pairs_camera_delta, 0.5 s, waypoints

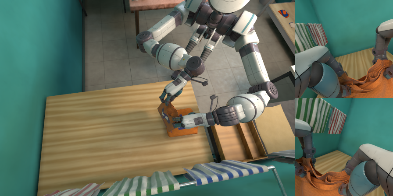R 119 25 787, -22 68 70, -84 23 -48, 4, tips 18 41 154, 30 65 155, 5 66 155. L 165 128 753, -45 18 87, 85 -23 48, 3, tips 23 -41 154, 31 -65 155, 6 -65 155. Base. Camera 1814, 3 -33 -94

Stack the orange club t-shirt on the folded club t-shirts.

R: position x=+33 y=+31 z=-4 rotation rx=+0.3 ry=+5.1 rz=+13.0 grip=-4 thumb thumb_x=+4 thumb_y=+20 thumb_z=-6 index index_x=-1 index_y=-13 index_z=-5 middle middle_x=+1 middle_y=-7 middle_z=-4 | L: position x=+11 y=+47 z=-11 rotation rx=+0.3 ry=+5.3 rz=+12.6 grip=-3 thumb thumb_x=+0 thumb_y=-21 thumb_z=-7 index index_x=-2 index_y=+15 index_z=-6 middle middle_x=+1 middle_y=+7 middle_z=-3 | base forward=+0 left=+0 turn_left=+0.0
